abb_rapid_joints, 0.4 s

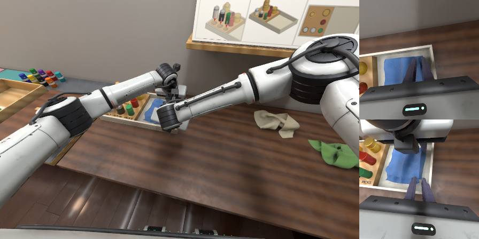R joints 98 -2 -121 92 55 -60 126, 539 67 838, 60 9 -80, -17 -96 -24, 18. L joints 72 12 -76 63 -128 70 42, 671 53 836, 44 -7 -89, -17 -99 -1, 18. Torso joints 336. Base. Head 3 49. Camera 148 4 1303, 66 3 -75, 5 -100 0
T_ROB_R: MoveAbsJ [98.4,-1.6,-120.9,91.6,55.5,-59.6,125.6], vmax, fine, tool0;
T_ROB_R: g_MoveTo 17.9;
T_ROB_L: MoveAbsJ [72.1,11.7,-76.1,62.7,-127.9,70.3,41.8], vmax, fine, tool0;
T_ROB_L: g_MoveTo 18.1;
Set_torso [336.3];
Set_base [0.0,0.0,0.0];
Set_head [3.0,48.7];

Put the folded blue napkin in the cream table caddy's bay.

T_ROB_R: MoveAbsJ [104.7,3.5,-118.2,103.4,61.3,-63.0,125.8], vmax, fine, tool0;
T_ROB_R: g_MoveTo 35.5;
T_ROB_L: MoveAbsJ [74.0,17.7,-72.6,70.5,-121.7,75.9,40.8], vmax, fine, tool0;
T_ROB_L: g_MoveTo 36.1;
Set_base [0.1,0.2,0.0];
Set_head [2.9,48.6];
